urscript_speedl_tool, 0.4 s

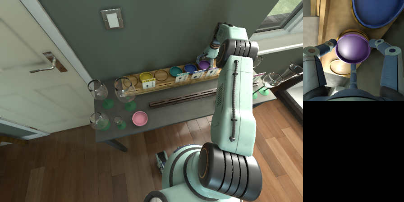R 397 669 661, 1 100 -1, -14 1 99, 85, tips 0 -53 147, 43 24 146, -42 24 146. Base. Head -14 62. Camera 717, 0 88 47, 100 0 0

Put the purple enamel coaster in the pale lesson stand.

speedl(in_tool([0.002, 0.003, 0.012, 0.00, 0.00, 0.00]), a=5)
rq_move(129)
set_thumb([0.000, 0.000, 0.000])
set_index([0.000, 0.000, 0.000])
set_middle([0.000, 0.000, 0.000])
set_base([0.000, 0.000, 0.000])
set_head([0.00, 0.00])
